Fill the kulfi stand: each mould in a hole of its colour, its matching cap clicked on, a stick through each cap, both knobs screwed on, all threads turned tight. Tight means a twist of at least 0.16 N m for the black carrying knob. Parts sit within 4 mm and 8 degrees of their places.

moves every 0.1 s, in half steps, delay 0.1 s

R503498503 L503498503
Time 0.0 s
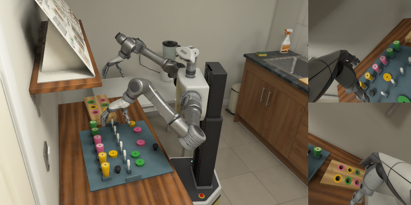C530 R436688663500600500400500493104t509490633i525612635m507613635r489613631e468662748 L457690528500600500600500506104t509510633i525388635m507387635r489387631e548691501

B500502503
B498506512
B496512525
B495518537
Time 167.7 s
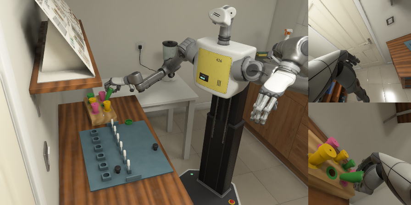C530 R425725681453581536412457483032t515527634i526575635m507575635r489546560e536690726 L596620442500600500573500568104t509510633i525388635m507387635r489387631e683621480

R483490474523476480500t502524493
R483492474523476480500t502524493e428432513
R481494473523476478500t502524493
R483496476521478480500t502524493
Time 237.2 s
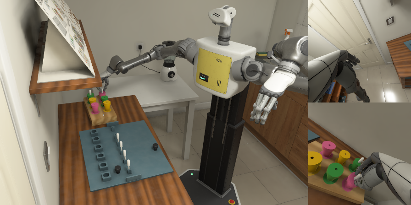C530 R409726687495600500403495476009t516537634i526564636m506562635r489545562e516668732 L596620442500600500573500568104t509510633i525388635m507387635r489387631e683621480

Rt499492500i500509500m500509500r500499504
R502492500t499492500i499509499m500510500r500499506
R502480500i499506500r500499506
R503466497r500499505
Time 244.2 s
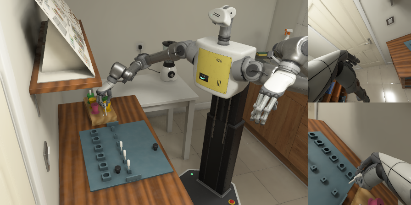C530 R427710608501600499416500446002t517542633i526563635m506559634r489547560e483676702 L596620442500600500573500568104t509510633i525388635m507387635r489387631e683621480

R447478593502520502500t499514495m500495498
R447482593502520502500t499513495i498490497e516464538
R449484593502520500500t499512496i498491497m501496498
R449486593502520500500t499510496i498492497m501497498
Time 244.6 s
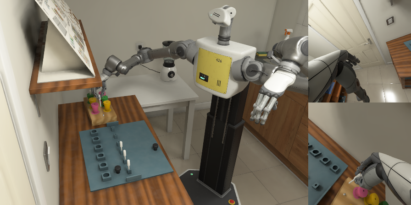C530 R416706628500600500409500458002t517542633i526563635m506559634r489547560e488668712 L596620442500600500573500568104t509510633i525388635m507387635r489387631e683621480

R449488593500520500500t498509497m501498499
R447494593500520500500t498508497i498493497m500498499
R449498591502520502500t498508497
R453508584502518502500t498508497i498492497
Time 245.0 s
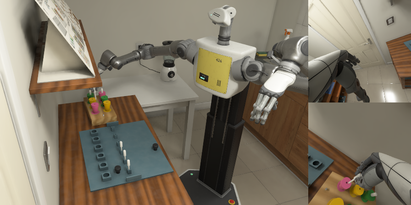C530 R404704648501600499404500472003t517542633i526563635m506559634r489547560e491663718 L596620442500600500573500568104t509510633i525388635m507387635r489387631e683621480

R461516573502516500500t498510497i498490497m500497499
R476522546502510500500t499511496i498490496m500496498
R489522522502506502500t499512496i498489496
R498512508t499511496i498490496
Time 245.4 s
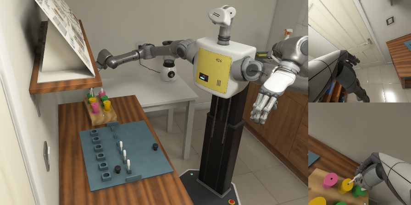C530 R397708662501600500402501482003t517541633i526562635m506559634r489547560e493663719 L595620443500600500573500568104t509510633i525388635m507387635r489387631e683621480

Rt498511496
Rt498511497
Rt498510497i497491497m500497499
Rt498510497
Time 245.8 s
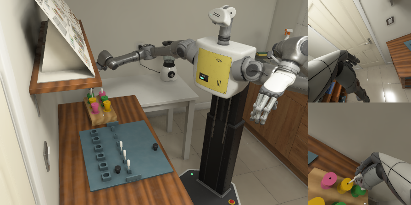C530 R396709662500600500402500482003t517541634i526562635m506559634r489547560e494665719 L596620442500600500573500568104t509510633i525388635m507387635r489387631e683621480

Rt498510497i498493498
R502498498t498508497m501498499
Rt498507497i498493497m501499499
Rt498506498i498494498
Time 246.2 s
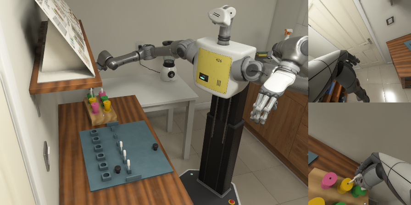C530 R396709662500600500402500482003t517541634i526563635m506559635r489547560e494665719 L596620442500600500573500568104t509510633i525388635m507387635r489387631e683621480

Rt497502499i499496498m500501500
Rt497504499i498493498m500499500r500499501
Rt498506498
R504500501t498507497i498492497
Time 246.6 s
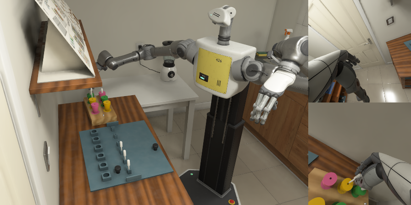C530 R396709662500600500402500482004t517540634i526563635m506559635r489547560e494665719 L596620442500600500573500568104t509510633i525388635m507387635r489387631e683621480

R506504501501500504500t498507497
R506506501503500507500t498506498i499494498r500501499
R506506499505500507500t498507498i498493497
R506506501503500505500t498509497i498492497m500499499
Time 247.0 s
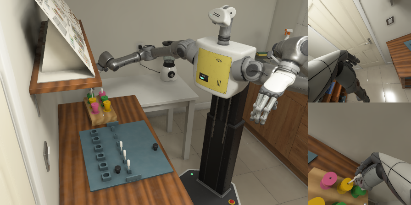C530 R397710662496600501402497482004t517540633i526562635m506559635r489547560e495666719 L596620442500600500573500568104t509510633i525388635m507387635r489387631e683621480

R504506501t498509497
R502508500t498509497
R502508500t498509497m500498499
R502512502t498510497i498491497
